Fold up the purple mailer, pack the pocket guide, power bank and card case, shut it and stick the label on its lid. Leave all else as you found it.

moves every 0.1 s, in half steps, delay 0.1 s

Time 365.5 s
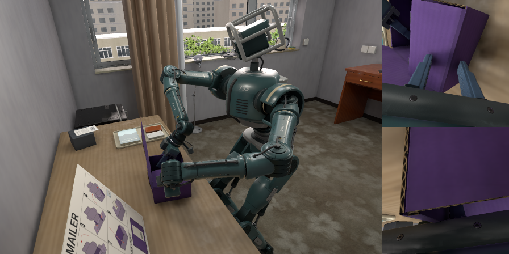C526 R452655476440579489521503402012e467570541 L471645427485575564517566427043e554599397

L496512504464500491492
L495514503463500489500
L496516502463500489488
L497518499466500490500
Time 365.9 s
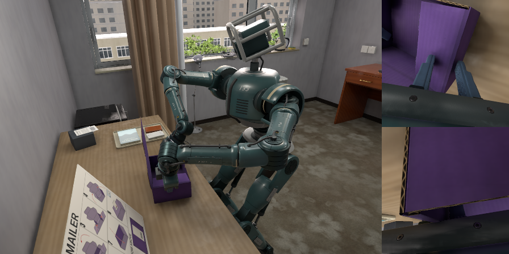C526 R452655476440579490521503402012e467570541 L471646428490591540520541411032e551594398

L496520502466500490490
L497526499466500490490
L498530496469502491500
L498528496479502493497
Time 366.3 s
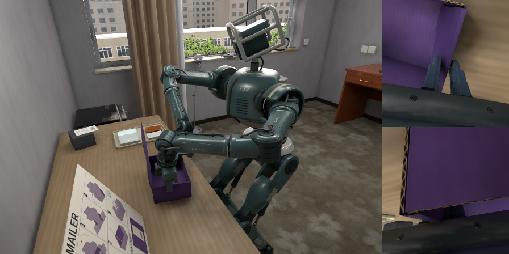C526 R452655476440579489521503402012e467570541 L471649426496599513522514403016e546589400

L500522496488500495500
hold
hold
hold
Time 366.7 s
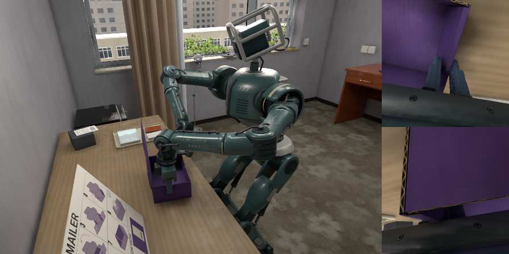C526 R452655476440579490521503402012e467570541 L471650426498600504522505403014e544588401

L493518495495500516503
L487522491489498532500
L485520488487498540500e546502477
L484516486487498540500
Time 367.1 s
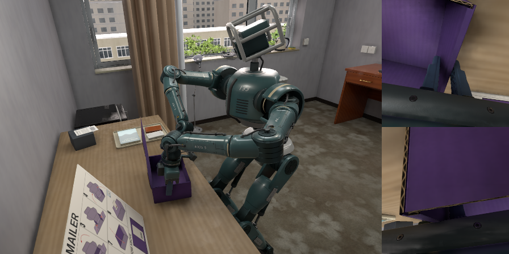C526 R452655476440579489521503402012e467570541 L470652426482598500522504403018e548589399

L483518484487498540500
L482520482485498541500
L486518480485498541500
L487518479485496537494
